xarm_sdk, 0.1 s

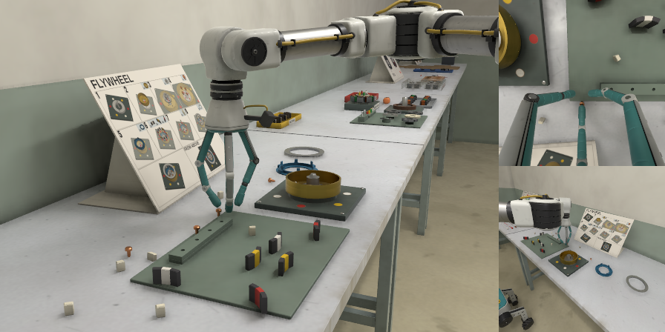R 630 -242 27, 0 0 -100, 50 87 0, 30, tips 0 -22 199, 19 11 199, -18 11 200. Base. Camera 207 598 356, 39 -88 -26, -91 -41 0
arm.set_servo_cartesian([629.6, -242.2, 27.1, -179.9, 0.3, 150.1])
arm.set_gripper_position(147)
arm.move_thumb(0.0, -21.7, 199.4)
arm.move_index(18.8, 10.5, 199.3)
arm.move_middle(-18.4, 10.8, 199.6)
base.move(0.0, 0.0, 0.0)

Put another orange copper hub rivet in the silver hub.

arm.set_servo_cartesian([635.4, -242.3, 27.6, -180.8, 1.5, 150.1])
arm.set_gripper_position(150)
arm.move_thumb(0.0, -21.3, 199.6)
arm.move_index(19.1, 11.2, 199.9)
arm.move_middle(-18.3, 10.9, 199.7)
base.move(-0.1, -0.1, 0.0)
